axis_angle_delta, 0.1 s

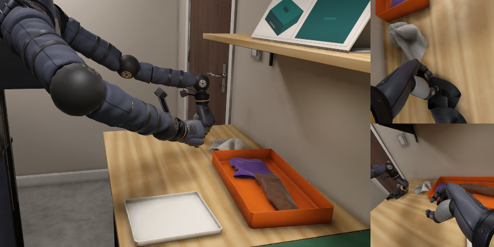R 492 -122 161, -3 82 -58, 99 11 11, 12, tips 15 28 124, 15 66 125, 7 44 74, -10 41 66, -21 39 59. L 628 284 30, -24 43 -87, -42 76 49, 11, tips 15 -29 124, 15 -64 126, 6 -44 74, -10 -40 66, -22 -39 60. Base. Camera 265 -1173 520, 20 94 -28, 98 -20 2

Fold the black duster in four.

right position: 0.0 0.0 0.0; gripper: 1.2; thumb: 0.0 0.0 0.0; index: 0.0 0.0 0.0; middle: 0.0 0.0 -0.1; ring: 0.0 -0.1 0.0; little: 0.0 0.0 -0.1
left position: 0.1 -0.1 0.1; gripper: 0.6; thumb: 0.0 -0.4 0.0; index: 0.0 0.6 0.0; ring: 0.0 0.0 0.0; little: 0.0 0.0 0.0
base: 0.0 0.0 0.0
